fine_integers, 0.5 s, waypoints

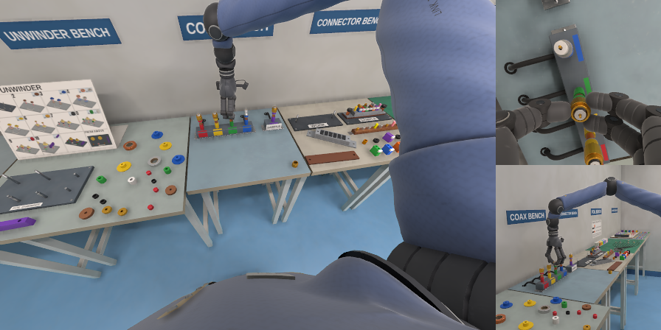R 839 -64 104, -1 0 -100, -95 32 1, 14, tips 0 -19 158, 15 18 160, -15 17 160. Base. Camera 134 -18 562, 63 -12 -77, -18 -98 0
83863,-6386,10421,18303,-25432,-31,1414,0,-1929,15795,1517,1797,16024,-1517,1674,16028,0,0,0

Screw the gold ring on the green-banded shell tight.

83642,-6425,10467,3963,-31142,-10,40,0,-530,15002,1517,531,15355,-1517,346,15317,-7,6,0
